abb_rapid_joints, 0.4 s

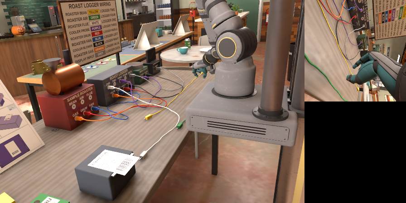R joints 22 32 -45 140 -43 -51 -7, 275 -336 90, 4 -53 -85, 99 -9 10, 14, tips 13 21 105, 13 58 105, 6 36 62. Torso joints 583. Base. Camera -60 822 448, 44 -82 -37, -89 -45 -8
MoveAbsJ [21.6,32.3,-44.8,139.6,-43.4,-51.1,-6.6], vmax, fine, tool0;
g_MoveTo 13.9;
Set_thumb [12.8,20.8,104.9];
Set_index [12.8,58.2,105.4];
Set_middle [5.7,36.3,61.7];
Set_torso [582.8];
Set_base [0.0,0.0,0.0];

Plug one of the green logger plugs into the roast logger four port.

MoveAbsJ [23.9,34.2,-47.7,138.3,-49.9,-51.9,-10.8], vmax, fine, tool0;
Set_thumb [13.0,20.8,104.9];
Set_index [12.8,58.6,105.5];
Set_middle [5.7,36.4,61.9];
